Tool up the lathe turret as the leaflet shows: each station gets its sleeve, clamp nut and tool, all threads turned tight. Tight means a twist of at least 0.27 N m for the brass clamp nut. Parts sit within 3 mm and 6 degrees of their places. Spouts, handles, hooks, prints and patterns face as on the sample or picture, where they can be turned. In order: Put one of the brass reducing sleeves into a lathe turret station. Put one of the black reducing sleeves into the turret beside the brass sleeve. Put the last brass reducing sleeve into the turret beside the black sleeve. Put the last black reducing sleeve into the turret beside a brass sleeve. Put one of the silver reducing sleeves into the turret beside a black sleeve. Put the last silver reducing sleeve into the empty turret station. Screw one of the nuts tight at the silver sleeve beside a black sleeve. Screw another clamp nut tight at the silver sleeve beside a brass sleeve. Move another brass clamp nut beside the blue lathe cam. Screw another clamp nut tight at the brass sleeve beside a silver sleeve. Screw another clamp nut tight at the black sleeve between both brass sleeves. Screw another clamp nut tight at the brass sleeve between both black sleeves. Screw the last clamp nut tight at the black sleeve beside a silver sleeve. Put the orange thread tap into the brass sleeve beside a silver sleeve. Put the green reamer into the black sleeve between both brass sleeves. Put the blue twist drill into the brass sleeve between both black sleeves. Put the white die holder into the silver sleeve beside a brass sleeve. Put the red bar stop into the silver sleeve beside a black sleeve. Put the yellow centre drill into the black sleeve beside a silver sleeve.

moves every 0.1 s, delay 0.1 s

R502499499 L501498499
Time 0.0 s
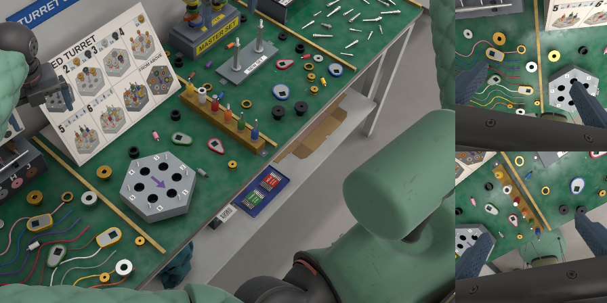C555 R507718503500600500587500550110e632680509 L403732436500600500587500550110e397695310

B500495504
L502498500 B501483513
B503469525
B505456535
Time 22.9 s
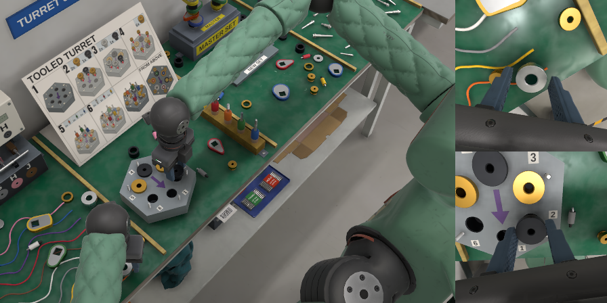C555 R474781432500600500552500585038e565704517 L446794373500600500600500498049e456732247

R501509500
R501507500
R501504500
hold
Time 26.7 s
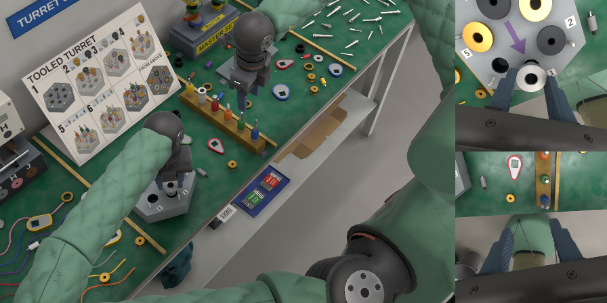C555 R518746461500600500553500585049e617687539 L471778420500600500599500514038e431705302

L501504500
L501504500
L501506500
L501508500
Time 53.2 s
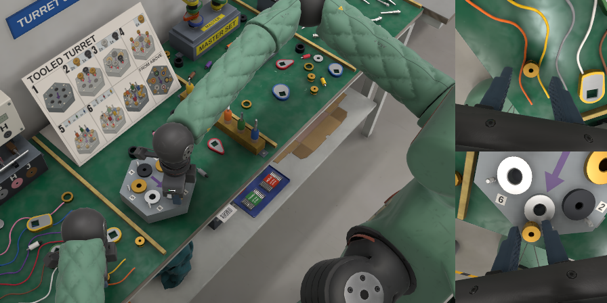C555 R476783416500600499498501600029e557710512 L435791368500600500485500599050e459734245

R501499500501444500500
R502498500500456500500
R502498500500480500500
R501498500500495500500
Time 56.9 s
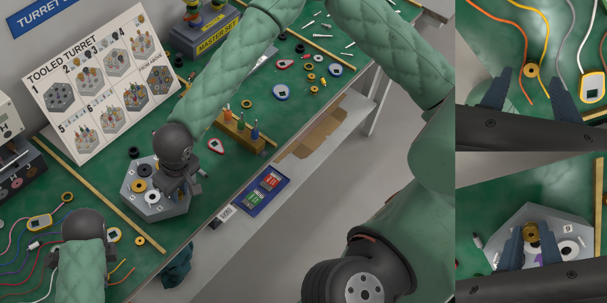C555 R476783416500600500419500441021e558680500 L435791368500600500485500599050e459734245

R500499501500555500500
R500499501500555500500e496479481
R500499501500556500500
R500499501501545500500
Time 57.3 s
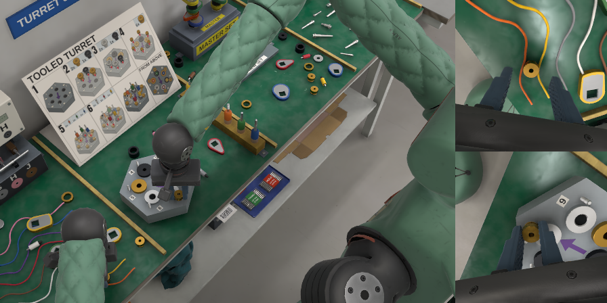C555 R476783416500600499402500519021e558669493 L435791368499600500485500599050e459734245

R501499501501522500500
hold
hold
hold
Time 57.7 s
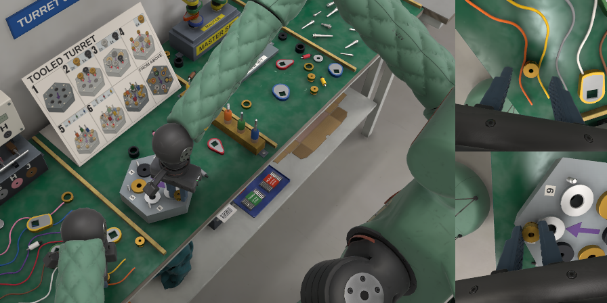C555 R476783416500600499408500538021e558666491 L435791368500600500485500599050e458734245

R501499501500500500510 L501498500500500500481
R501499501500500500508
hold
hold
hold
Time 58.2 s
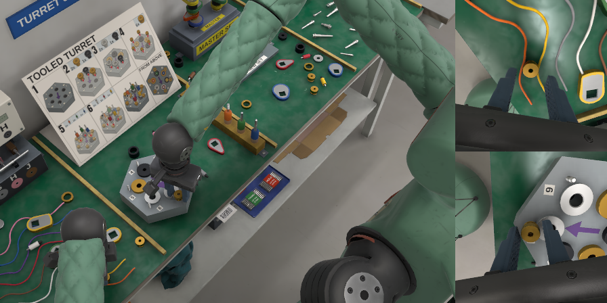C555 R476783416500600499408500538029e558666491 L435791369500600500485500599031e458734245

hold
R501498500500487501500 L502501500
R501498500500465501500 L501505500
R501499500501450500500 L501508500
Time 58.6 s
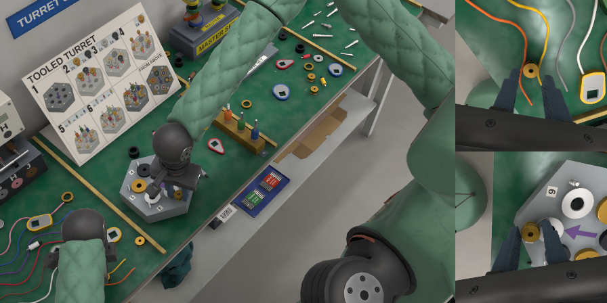C555 R476783416499600499403500524029e558667492 L435791368500600500485500599031e459734245

R501500500501445500500 L501510500
R501499500500444500500 L501511499
R501498500500444500500 L501511499
R502498500500444500500 L501508500
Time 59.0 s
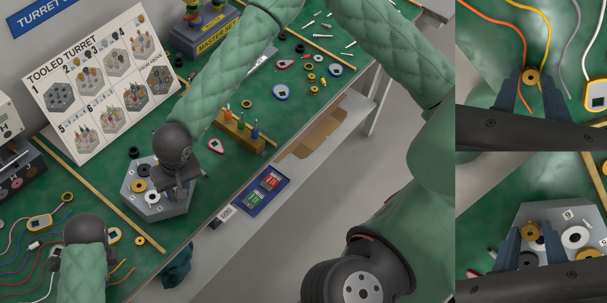C555 R476783416500600500422500437029e558680501 L435797368500600500485500599031e459734245

R502499500500445501500 L501503500
R501499500500444501500e496522507
R501499500500444500500
R501498499500445500500
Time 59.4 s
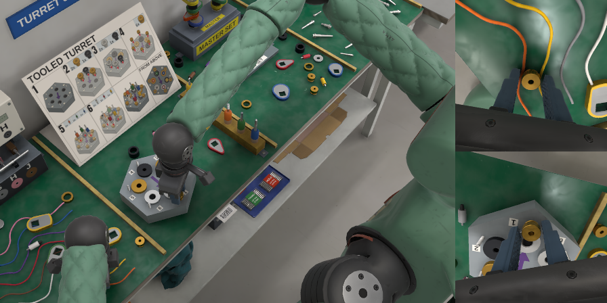C555 R476783416500600500483500401029e558687504 L435798368500600500485500599031e458734245

R501499499500444500500
R501499500500445501500
R501499500500445501500e497517503
R502499500500443500500
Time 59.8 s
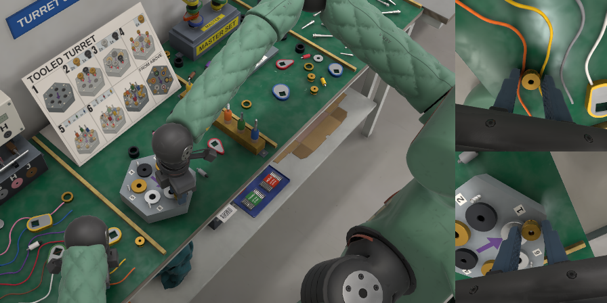C555 R476783416500600500561500421029e558695507 L435799368500600500485500599031e458734245

R501498500500444500500
R501498500500444500500
R501499500500444501500e496516501
R501499500500444501500
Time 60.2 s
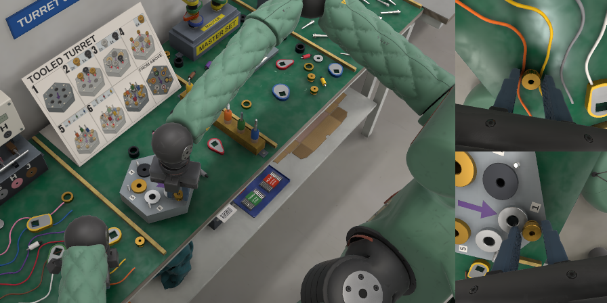C555 R476783416500600499600500493029e557701509 L435798368500600500485500599031e458734245

R502499500501445500500
R502498500501444500500
R501498499500444500500e497512500
R501499500500445500500
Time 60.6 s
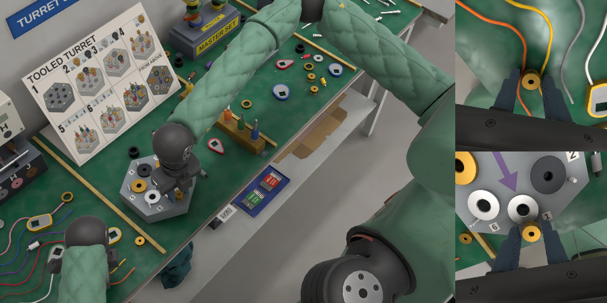C555 R476783416500600500573500569029e557706511 L435798368500600500485500599031e458734245

R501499500500444500500
R501498500500443500500
R501498500500443500500
R501499500500456501500e497509499
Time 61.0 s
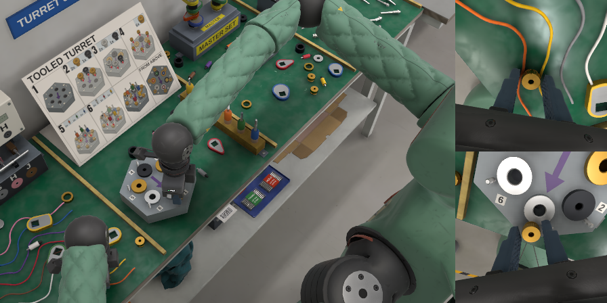C555 R476783416500600499487501599029e557712512 L435798368500600500485500599031e458734245

R501499500500480501500
R502498500500495500500
hold
hold
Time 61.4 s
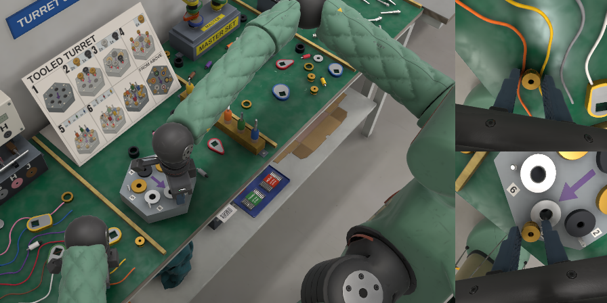C555 R476783416500600499469501595029e557712512 L435798368500600500485500599031e458734245

R501499500501500500471
hold
hold
hold
R501498500
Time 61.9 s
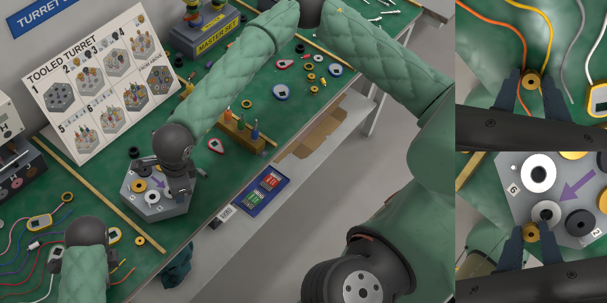C555 R476783416500600500469500595021e557712512 L435798368500600500485500599031e458734245

hold
R501498500500512501500
R501498500500532501500
R501498500499545500500
R501498500499551500500e498495497
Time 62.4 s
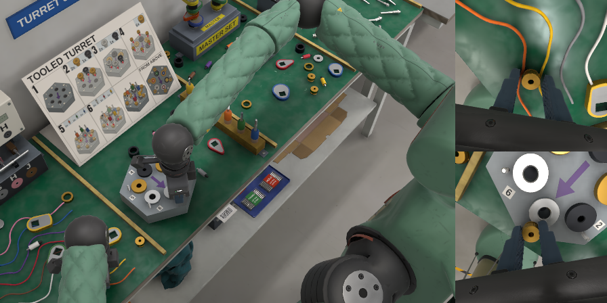C555 R476783416500600500499500600021e557711511 L435798368500600500485500599031e458734245

R501498500500551500500
R501498500500551500500
R501498499500551500500
R501498499500551500500e498492496
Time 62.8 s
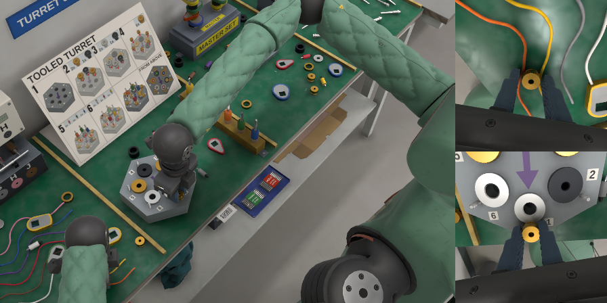C555 R476783416500600500561500579021e557708511 L435798368500600500485500599031e458734245

R501498499500550500500
R501498499500550500500
R501498499499552501500
R501498499500551501500e497490494
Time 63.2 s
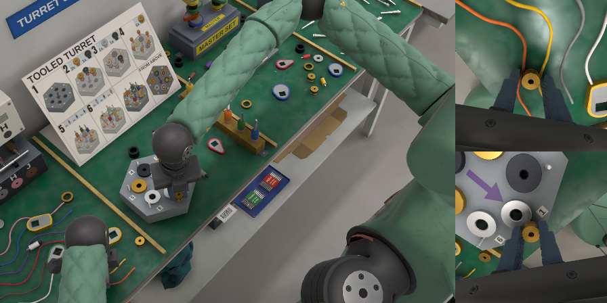C555 R476783416500600500599500516021e557703510 L435798368500600500485500599031e459734245

R500498499500551500500
R500498499499551500500
R500498499499551501500
R500498499500552500500e497489493
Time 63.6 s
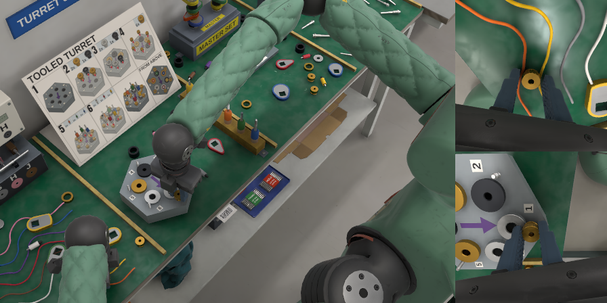C555 R476783416500600500577500436021e558697508 L435798368500600500485500599031e459734245

R500499499500551500500
R500499499500552501500
R500499500500552501500
R500499500499552501500e497487491
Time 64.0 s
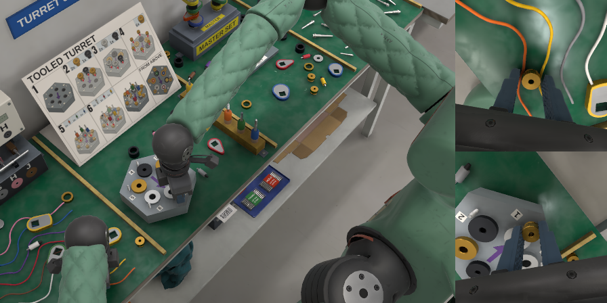C555 R476783416500600500522500403021e557692506 L435798368500600500485500599031e458734245

R500499500499551500500
R500499500500553500500
R500499500500542500500
R500499500500523501500
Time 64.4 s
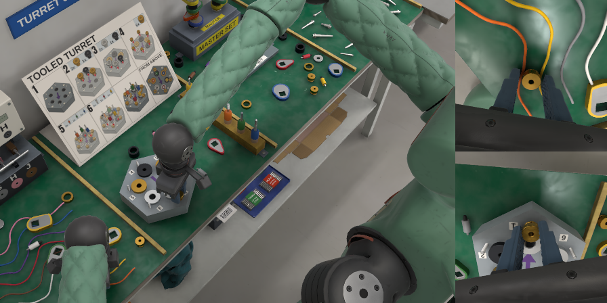C555 R476783416500600500450500413021e558685503 L435798368500600500485500599031e458734245

hold
hold
hold
R501499499500521500500
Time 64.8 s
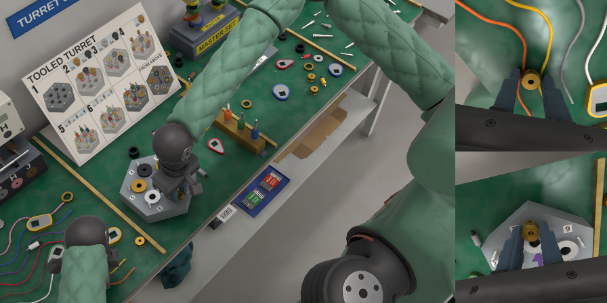C555 R476783416500600500435500424021e558683502 L435798368500600500485500599031e458734245

R501499499500537500500
R501498499499528500500
hold
R500498500500503501500
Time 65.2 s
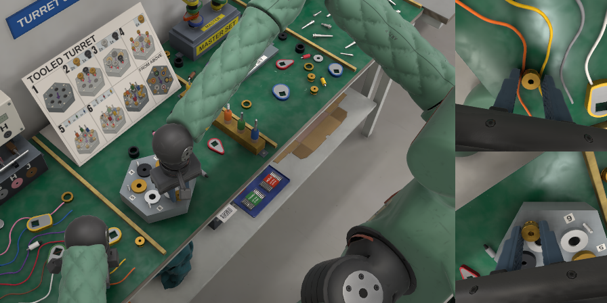C555 R476783416500600500413500450022e558680500 L435798368500600500485500599031e458734245

hold
hold
R500498500500519500500
R500498500500535500500e496489489
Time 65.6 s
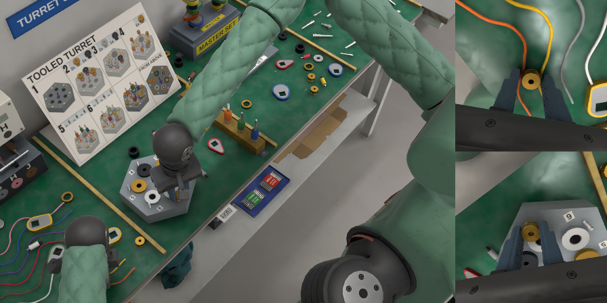C555 R476783416500600500412500452022e558679500 L435798368500600500485500599031e458734245

R501498499500527500500
hold
hold
hold
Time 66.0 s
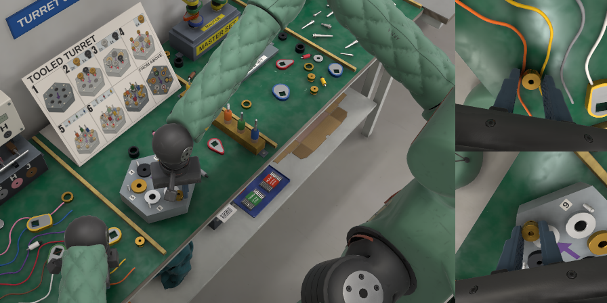C555 R476783416500600500401500483021e558675497 L435798368500600500485500599031e458734245

R500498499499502501510 L502498500500500500470
R500498499499502501508
hold
R501499499500501500500
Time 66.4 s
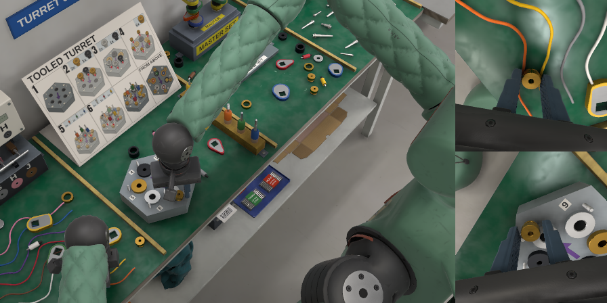C555 R476783416500600500401500484029e558675497 L435798368500600500485500599021e458734245

R502496500500500500500 L501496500
R502485501500495500500 L501486501500498500500
R501472505500488500500 L502474503500494500500
R501465518499476500500 L508466511500489500500
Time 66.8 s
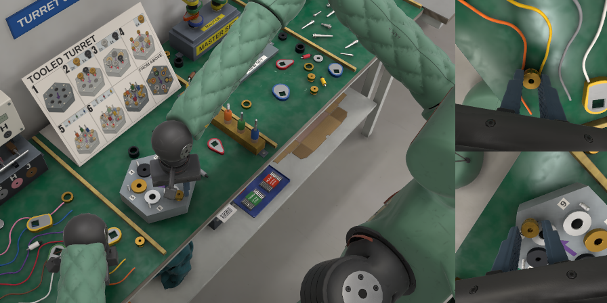C555 R476779416500600500402500479029e559674498 L435795369500600500483500598021e458734245

R501466532498465500500 L514465521500485500500
R500472544498460499500 L518470530499483500500
R500477548499458499500 L520476536499482500500e476478534
R499480549499458499500 L522480537500482500500e476474536
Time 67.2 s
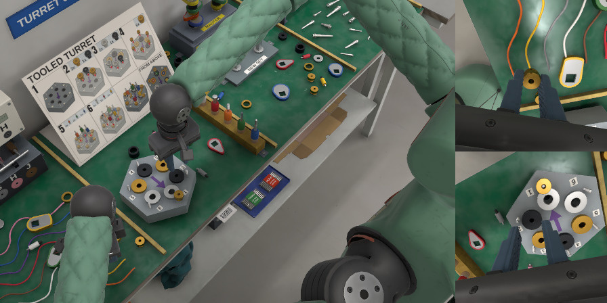C555 R476766431502600498425500433029e568677509 L441782379500600499461501592021e453729252

R500481550499458498500 L523481537501482500500
R500481551500458498500 L524484538501483500500
R500482552500458499500e514514516 L524486540500483500500
R500484552500458499500 L523490539500482500500
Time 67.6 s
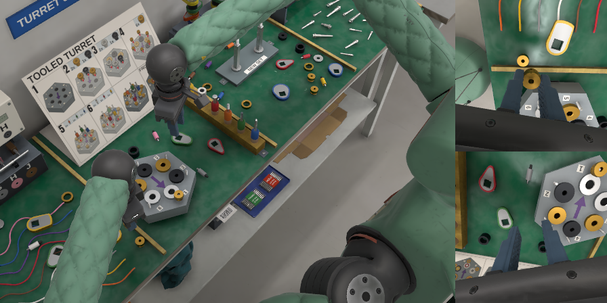C555 R475758453505600498479500402029e577684520 L450775395500600499438500578021e443718268

R500484552501458498500 L522495536501482500500e484477543
R499484552501458498500 L516505526501482500500
R499484552501459499500 L510512515501484500500
R499485553502457499500 L505510507500489500500
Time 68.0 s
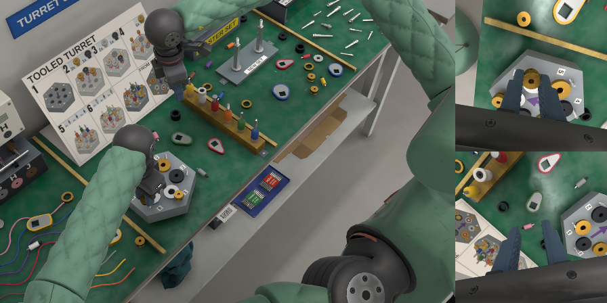C555 R474752476508600503541499409029e585688526 L458776409500600499419500559021e436708285

R499486552502458499500e509508508
R499487554502458499500e508507507
R499487554502458499500e509508507
R499488554502458499500e508509507
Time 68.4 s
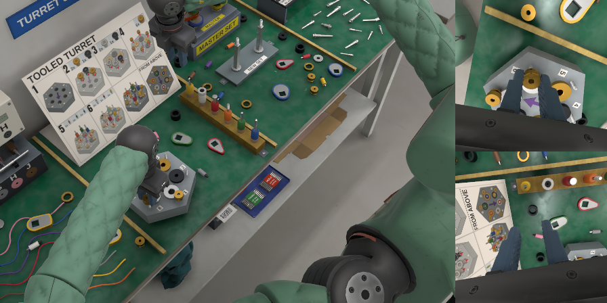C555 R473747499505599509586500449029e591691530 L458778410500600499416500554021e435708287

R498488555502457500500e508509507
R497489555503457501500
R498490553503458501500
R498492553503458501500
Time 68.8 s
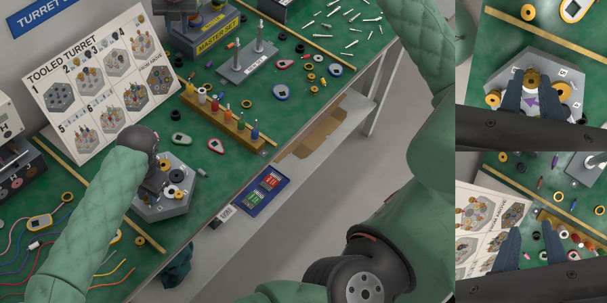C555 R472743523498599513600501510029e598693534 L458778410500600499416500554021e435709287

R498497550502458501500
R498507538502458501500
R498513525502460501500
R500510512502475501500
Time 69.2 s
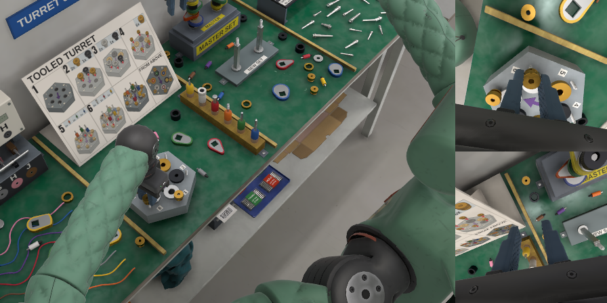C555 R470744542489599512575501566029e603699538 L458778410500600499416500554021e435709287

R501501503501491501500
L502498499
hold
hold
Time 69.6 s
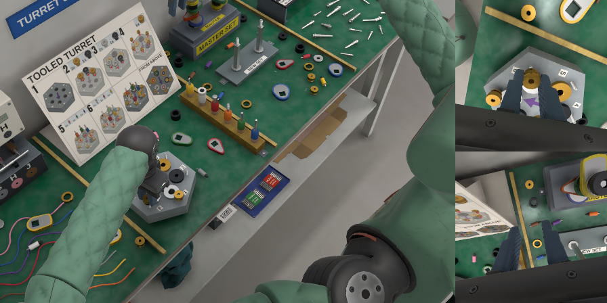C555 R470745544486598511564500577029e604702539 L458778410500600499416500554021e435709287

hold
L501501500500499500500
L501504500
L501505500501498500500
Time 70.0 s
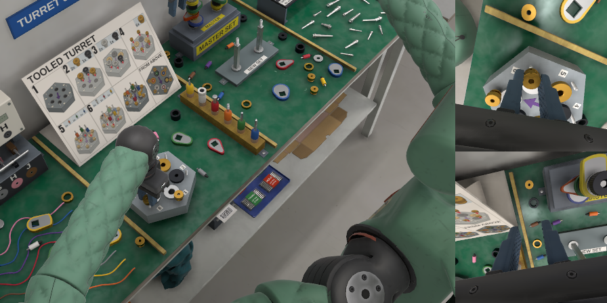C555 R470746544486598511564500577029e604702539 L458779410500600499415500553021e435709287

L502505500501498500500
L502504500500498500500
L501504500500498500500
L501504500500498500500
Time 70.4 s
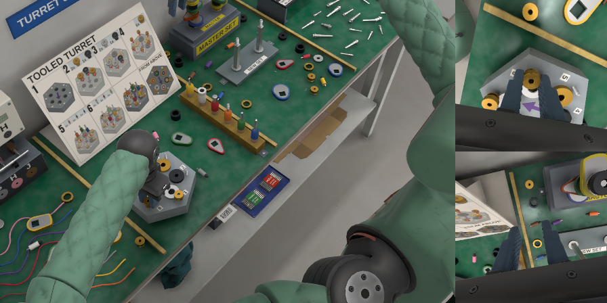C555 R470746544486598511564500577029e604702539 L459781410500600500414500551021e435710287

L501503500500498500500
hold
hold
hold
R501499500 L501501500500523500500
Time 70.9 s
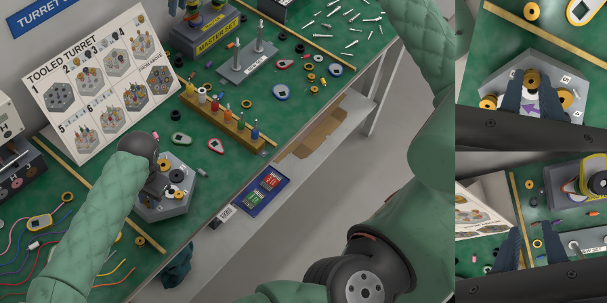C555 R470745544486598511564500577029e604702539 L459782410500600500413500549021e435710287

L501500500500546500500e498500505
L501500499500555500500
L501500499500557500500e498501504
L501500499500556500500
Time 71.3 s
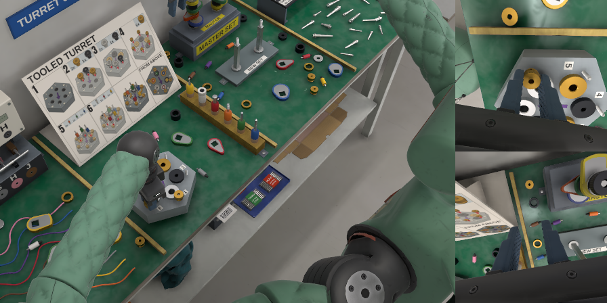C555 R470746544486598511564500577029e604702539 L459782410500600500450500587021e435711287

L500500500500556500500e498500505
L500500500500557500500
L500500500500556501500e498502504
L500500500500556501500
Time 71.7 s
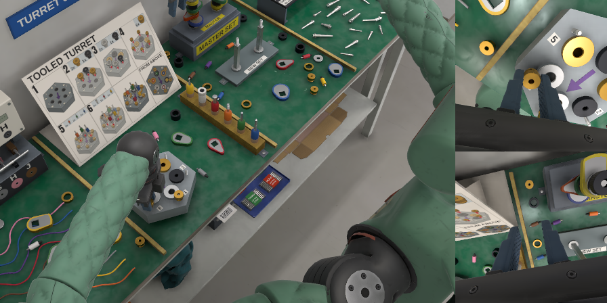C555 R470746544486598511564500577029e604702539 L459782410501600500530500595021e435711287

L500500500500556500500e498501504
L500500500500556500500
L500500500500557500500e498500505
L500500501501558500500
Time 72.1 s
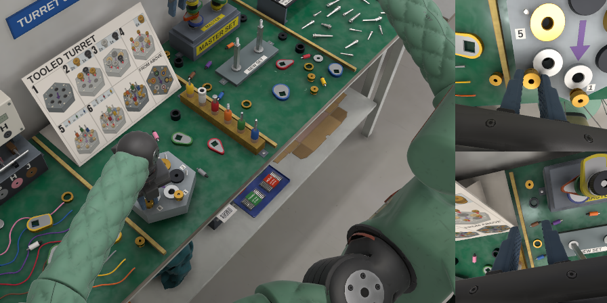C555 R470746544486598511564500577029e604702539 L459782410500600500590500543021e435712287

L500500501501557500500e499499505
Re495502498 L501500501500557500500
L501500501500557500500
L501500501501556500500
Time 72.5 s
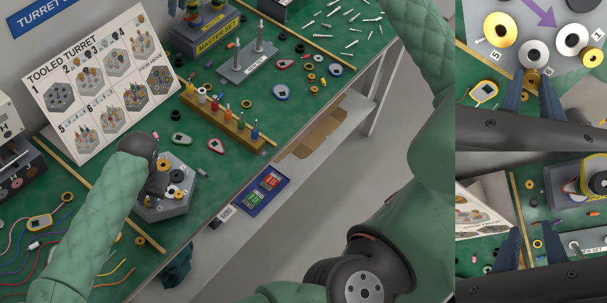C555 R470746544487598511564500577029e604702539 L458782410500600499592499461021e435711287

L501500501501556500500
L501499501500557500500e498500505
L501499501501557500500
L501499501501557500500
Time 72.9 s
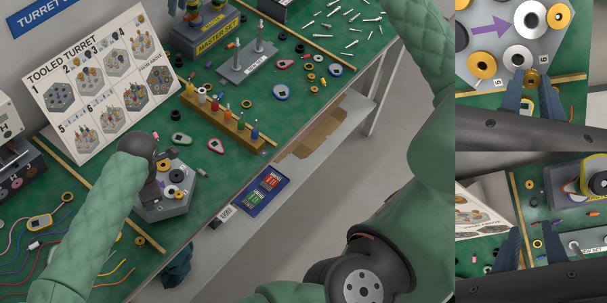C555 R470746544487598511564500577029e604702539 L458782410500600499523499403021e435713287

L501499501500556500500e498500506
L502499501500556500500
L502499501500557500500
L502499500500557500500e498501504
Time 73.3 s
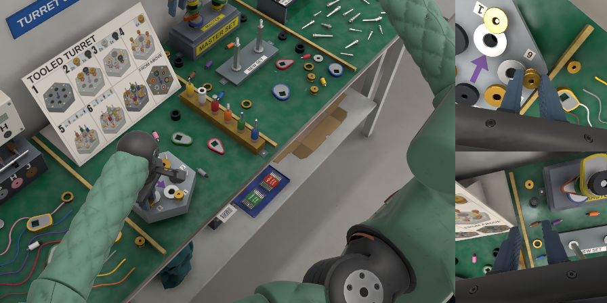C555 R470746544487598511564500577029e604702539 L458782410500600500443500418021e434713287

L502499500500556500500
L502499500500557500500e498501503
L502499500500553500500
L501499500500533500500
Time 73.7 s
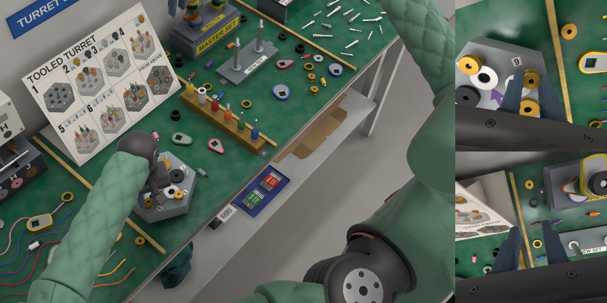C555 R470746544487598511564500577029e604701539 L458782410500600500403500476021e434713287

L501499500500512500500
L501499500500502500500
hold
L501499500500500500510
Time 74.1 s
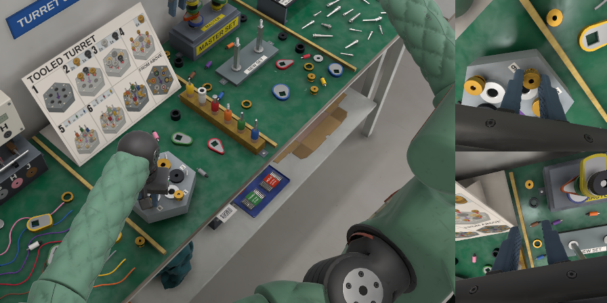C555 R470746544486598511564500577029e604701539 L458782410500600500400500506021e434714287

L501499500500500500508
hold
hold
L501498500500496500500
L502498499500477500500e499497504
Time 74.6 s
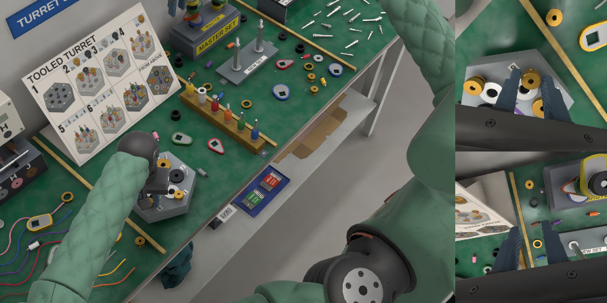C555 R470746544487598511564500577029e604701539 L458783410500600500400500506029e434714287

L502498499500456500500
L501498500500446500500e498499504
L501499500500444500500
L501498500500444500500e499496506
